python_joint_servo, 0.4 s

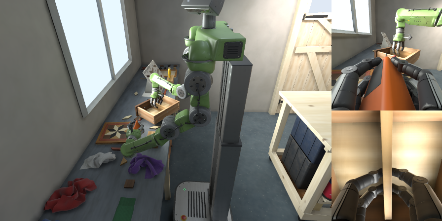R joints 38 -20 60 59 42 -122 -49, 391 -444 911, 2 -2 -100, 61 79 0, 7, tips 18 -10 145, 18 12 146, -18 12 146, -18 -10 145. L joints -3 -6 51 17 126 -104 4, 469 -73 973, 4 -100 2, -100 -4 0, 15, tips 21 14 144, 18 -17 145, -18 -19 145, -18 18 145. Torso joints 824. Base. Camera 120 989 1729, 12 -85 -51, -99 -11 -5
right.servo_j([0.668, -0.342, 1.051, 1.033, 0.729, -2.124, -0.849])
right.gripper.move(0.007)
right.move_thumb(0.018, -0.010, 0.145)
right.move_index(0.018, 0.012, 0.146)
right.move_middle(-0.018, 0.012, 0.146)
right.move_ring(-0.018, -0.010, 0.145)
left.servo_j([-0.048, -0.101, 0.881, 0.291, 2.198, -1.820, 0.068])
left.gripper.move(0.015)
left.move_thumb(0.021, 0.014, 0.144)
left.move_index(0.018, -0.017, 0.145)
left.move_middle(-0.018, -0.019, 0.145)
left.move_ring(-0.018, 0.018, 0.145)
torso.move(0.824)
base.move(0.000, 0.000, 0.000)

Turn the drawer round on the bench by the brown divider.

right.servo_j([0.667, -0.377, 1.130, 0.975, 0.706, -2.107, -0.386])
right.gripper.move(0.000)
right.move_thumb(0.018, 0.025, 0.121)
right.move_index(0.018, -0.036, 0.106)
right.move_middle(-0.018, -0.036, 0.106)
right.move_ring(-0.018, 0.036, 0.106)
left.servo_j([-0.047, -0.106, 0.886, 0.294, 2.196, -1.820, 0.069])
left.gripper.move(0.001)
left.move_thumb(0.019, -0.016, 0.125)
left.move_index(0.017, 0.028, 0.112)
left.move_middle(-0.019, 0.028, 0.111)
left.move_ring(-0.019, -0.029, 0.111)
